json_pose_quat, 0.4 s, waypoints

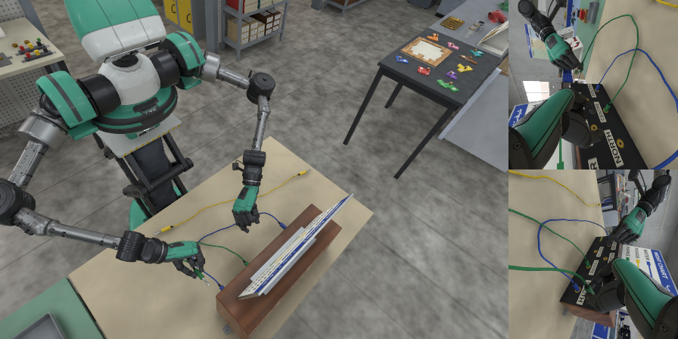R 581 -192 142, 64 0 -77, -1 100 0, 2, tips 15 34 124, 16 58 126, 6 45 65, -10 43 58, -22 41 53. L 586 31 147, 62 -1 -79, -1 100 -2, 19, tips 15 -23 125, 16 -71 126, 6 -44 74, -10 -40 66, -22 -39 60. Base. Camera 843 -329 991, -38 49 -78, 71 70 9
{"right": {"position": [0.581, -0.192, 0.142], "rotation": [0.339, -0.003, 0.941, 0.000], "gripper": 0.002, "thumb": [0.015, 0.034, 0.124], "index": [0.016, 0.058, 0.126], "middle": [0.006, 0.045, 0.065], "ring": [-0.010, 0.043, 0.058], "little": [-0.022, 0.041, 0.053]}, "left": {"position": [0.586, 0.031, 0.147], "rotation": [0.328, -0.008, 0.945, -0.006], "gripper": 0.019, "thumb": [0.015, -0.023, 0.125], "index": [0.016, -0.071, 0.126], "middle": [0.006, -0.044, 0.074], "ring": [-0.010, -0.040, 0.066], "little": [-0.022, -0.039, 0.060]}, "base": [0.000, 0.000, 0.000]}

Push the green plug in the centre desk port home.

{"right": {"position": [0.584, -0.111, 0.133], "gripper": 0.000, "thumb": [0.016, 0.041, 0.122], "index": [0.016, 0.050, 0.123], "middle": [0.006, 0.045, 0.064], "little": [-0.021, 0.041, 0.053]}, "left": {"position": [0.590, 0.098, 0.149], "rotation": [0.332, -0.006, 0.943, -0.007], "index": [0.015, -0.070, 0.126], "middle": [0.006, -0.044, 0.075], "little": [-0.021, -0.039, 0.059]}}
